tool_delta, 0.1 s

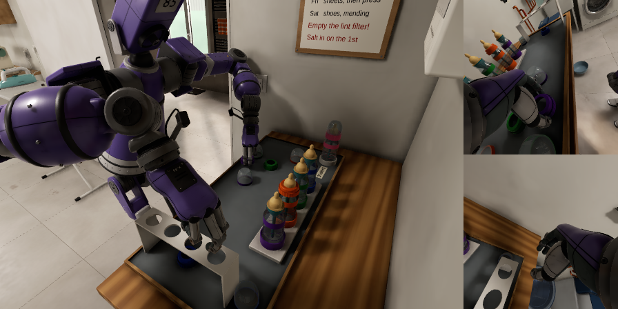R -59 335 288, 1 100 0, 74 0 -68, 42, tips 15 18 124, 24 75 125, 7 75 125, -10 40 66. L 51 551 853, 0 100 1, 3 -1 100, 51, tips 15 -13 124, 24 -79 125, 6 -80 125, -10 -40 62. Base. Camera 1477, -1 53 85, 100 2 0

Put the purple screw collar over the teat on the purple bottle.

R500500500t500500500i500500500m500500500r500500500 L497478458500500486485t501478497i499512499m500512498r500500497 B500500500
